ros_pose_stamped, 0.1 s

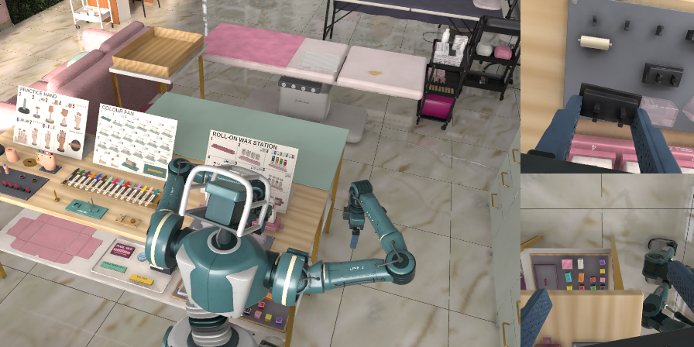R 376 -359 241, 0 -2 -100, -97 -23 0, 110. L 400 16 114, 0 0 -100, 9 100 0, 47. Base. Camera -857 -374 1466, 74 23 -63, 32 -95 4
right_pose: {position: {x: 0.3762, y: -0.3586, z: 0.2407}, orientation: {x: 0.784, y: -0.621, z: 0.005, w: 0.006}}
right_gripper: {position: 0.1100}
left_pose: {position: {x: 0.4003, y: 0.0157, z: 0.1137}, orientation: {x: -0.044, y: -0.999, z: 0.001, w: 0.002}}
left_gripper: {position: 0.0466}
base: {forward: 0.0000, left: 0.0000, turn_left: 0.000}

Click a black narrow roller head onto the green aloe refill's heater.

right_pose: {position: {x: 0.3766, y: -0.3584, z: 0.2414}, orientation: {x: 0.784, y: -0.621, z: 0.005, w: 0.006}}
left_pose: {position: {x: 0.4416, y: 0.0361, z: 0.1577}, orientation: {x: -0.031, y: -1.000, z: 0.001, w: 0.002}}
left_gripper: {position: 0.0386}
